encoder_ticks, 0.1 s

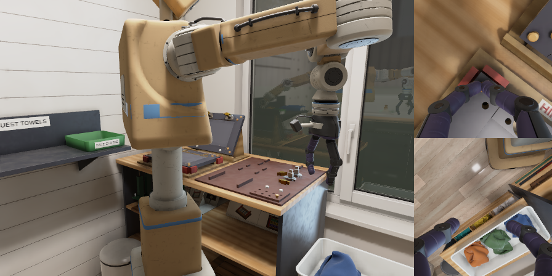R joints 104 54 -103 122 -84 5 77, 323 -332 1091, 0 0 -100, 17 99 0, 61, tips 0 -39 146, 0 38 147. L joints 56 72 -118 33 -24 20 -120, 229 829 930, 13 36 -92, 94 -34 0, 0, tips 0 5 146, 0 -8 148. Torso joints 664. Base. Camera -159 -852 1310, 33 93 -19, 94 -33 0
3226,2659,872,3437,1096,2108,2929,61,0,-39,146,0,38,147,2689,2868,708,2421,1772,2277,686,0,0,5,146,0,-8,148,664,0,0,2048

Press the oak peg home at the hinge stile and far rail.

3227,2658,873,3436,1095,2109,2930,61,0,-39,146,0,39,147,2652,2843,710,2388,1792,2297,708,0,0,-2,144,0,2,143,664,0,0,2048
